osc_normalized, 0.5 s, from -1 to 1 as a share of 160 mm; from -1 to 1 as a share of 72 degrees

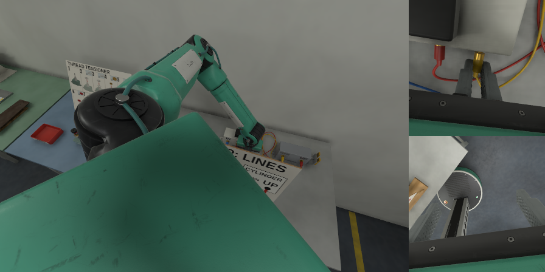R 487 -310 595, 0 0 -100, 0 -100 0, 110. L 516 321 46, 12 9 -99, 62 -78 1, 12. Base. Head 57 56. Camera 94 59 847, 30 47 -83, 84 -54 0

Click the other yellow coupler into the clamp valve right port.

[-0.003, -0.004, 0.000, 0.000, 0.000, 0.000, -1.00, 0.065, 0.049, 0.003, 0.000, 0.000, 0.000, 1.00, 0.000, 0.000, 0.000, 0.000, 0.000]
